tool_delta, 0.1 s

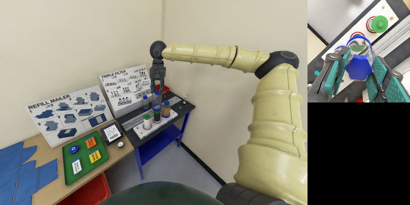R 23 350 557, 0 100 1, -94 0 35, 39. Base. Head -16 39. Camera 1464, 0 63 78, 100 0 0

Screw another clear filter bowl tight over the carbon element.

R504499509500501487487 B500500500
